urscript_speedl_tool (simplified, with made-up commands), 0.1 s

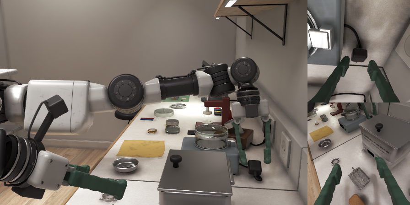R -106 264 507, 52 54 66, 78 0 -62, 85. L 277 352 789, 6 94 -32, 98 -12 -16, 45. Camera 410, 0 23 97, 100 2 0

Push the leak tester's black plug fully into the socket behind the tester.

right: speedl(in_tool([0.000, 0.000, 0.001, 0.00, 0.00, 0.00]), a=5)
right: rq_move(80)
left: speedl(in_tool([0.027, -0.003, 0.049, 0.00, 0.00, 0.00]), a=5)
left: rq_move(162)
